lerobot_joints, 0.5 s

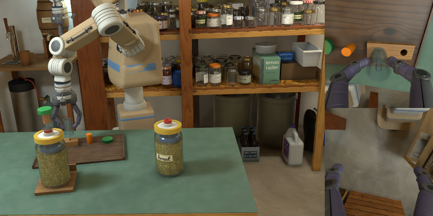R joints 154 23 -123 105 -74 53 72, 341 -225 298, 0 0 -100, 0 100 0, 126, tips 0 -74 146, 0 74 147. L joints -26 126 7 110 -55 21 -51, 323 490 91, 1 0 -100, 100 1 1, 29, tips 0 23 146, 0 -23 146. Torso joints 474. Base. Camera 224 1935 668, -18 -92 -35, -98 20 -5
{"right_j1.pos": 154.4, "right_j2.pos": 23.1, "right_j3.pos": -122.9, "right_j4.pos": 104.7, "right_j5.pos": -73.7, "right_j6.pos": 53.3, "right_j7.pos": 72.4, "right_grip.pos": 100, "right_thumb_x.pos": 0.0, "right_thumb_y.pos": -74.4, "right_thumb_z.pos": 146.1, "right_index_x.pos": 0.0, "right_index_y.pos": 73.6, "right_index_z.pos": 146.7, "left_j1.pos": -25.9, "left_j2.pos": 125.9, "left_j3.pos": 6.9, "left_j4.pos": 109.8, "left_j5.pos": -55.2, "left_j6.pos": 20.5, "left_j7.pos": -51.5, "left_grip.pos": 23, "left_thumb_x.pos": 0.0, "left_thumb_y.pos": 22.9, "left_thumb_z.pos": 145.8, "left_index_x.pos": 0.0, "left_index_y.pos": -23.2, "left_index_z.pos": 146.2, "t1.pos": 473.7, "forward.pos": 0.0, "left.pos": 0.0, "turn_left.pos": 0.0}

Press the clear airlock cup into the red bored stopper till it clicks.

{"right_j1.pos": 154.4, "right_j2.pos": 23.1, "right_j3.pos": -122.9, "right_j4.pos": 104.7, "right_j5.pos": -73.7, "right_j6.pos": 53.3, "right_j7.pos": 72.4, "right_grip.pos": 100, "right_thumb_x.pos": 0.0, "right_thumb_y.pos": -74.4, "right_thumb_z.pos": 146.1, "right_index_x.pos": 0.0, "right_index_y.pos": 73.6, "right_index_z.pos": 146.8, "left_j1.pos": 1.1, "left_j2.pos": 124.8, "left_j3.pos": -9.4, "left_j4.pos": 110.2, "left_j5.pos": -67.2, "left_j6.pos": 28.6, "left_j7.pos": -65.8, "left_grip.pos": 12, "left_thumb_x.pos": 0.0, "left_thumb_y.pos": 9.4, "left_thumb_z.pos": 141.7, "left_index_x.pos": 0.0, "left_index_y.pos": -4.4, "left_index_z.pos": 139.6, "t1.pos": 473.7, "forward.pos": 0.0, "left.pos": 0.0, "turn_left.pos": 0.0}
